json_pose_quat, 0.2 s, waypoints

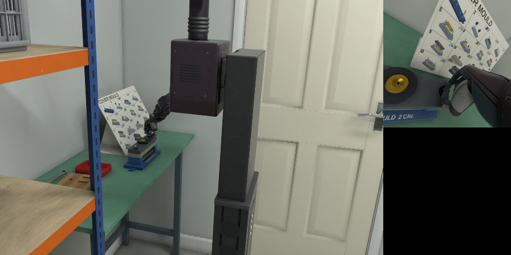R 392 -458 94, -1 0 -100, 88 -48 -1, 2, tips 15 28 90, 15 49 91, 5 37 53, -9 36 47, -18 35 43. Base. Camera -247 1107 663, 25 -92 -30, -96 -28 4
{"arm": {"position": [0.392, -0.458, 0.094], "rotation": [0.003, -0.861, -0.509, 0.002], "gripper": 0.002, "thumb": [0.015, 0.028, 0.090], "index": [0.015, 0.049, 0.091], "middle": [0.005, 0.037, 0.053], "ring": [-0.009, 0.036, 0.047], "little": [-0.018, 0.035, 0.043]}, "base": [0.000, 0.000, 0.000]}

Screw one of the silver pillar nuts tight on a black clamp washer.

{"arm": {"position": [0.391, -0.458, 0.094], "rotation": [0.000, -0.956, -0.294, 0.003], "gripper": 0.000, "thumb": [0.015, 0.033, 0.088], "index": [0.017, 0.042, 0.088], "ring": [-0.009, 0.035, 0.047]}}
